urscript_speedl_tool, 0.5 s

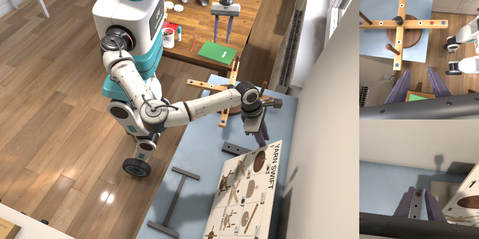R 330 841 500, 43 89 -18, -39 0 -92, 32. L 212 796 1055, -3 93 -36, -99 1 10, 48. Base. Camera 1810, 1 81 58, 100 -1 0

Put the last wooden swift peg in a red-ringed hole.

speedl(in_tool([-0.022, 0.001, 0.037, 0.00, 0.00, 0.00]), a=5) # right
rq_move(191) # right
speedl(in_tool([0.000, 0.000, 0.000, 0.00, 0.00, 0.00]), a=5) # left
rq_move(160) # left
set_base([0.000, 0.000, 0.000])
